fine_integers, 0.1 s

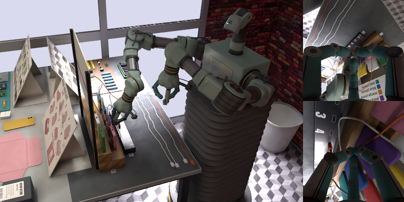R 585 -174 111, 40 -14 -91, 86 -29 42, 0, tips 0 -6 148, 6 4 149, -6 4 149. L 436 36 335, 9 -11 -99, 49 87 -5, 18, tips 0 17 133, 15 -8 132, -15 -8 133. Base. Camera 1034 944 1116, -41 -70 -59, -87 49 3
58498,-17415,11115,22494,16076,3542,0,0,-568,14829,561,399,14904,-648,382,14910,43626,3605,33468,7610,29269,-1254,1802,0,1699,13277,1504,-817,13229,-1486,-811,13284,0,0,0

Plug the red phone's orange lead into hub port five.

58462,-17387,11192,22402,16152,3626,39,0,632,14229,-827,-487,14046,752,-418,14010,43624,3603,33468,7610,29269,-1259,1782,0,1687,13277,1520,-815,13223,-1486,-861,13337,3,14,3
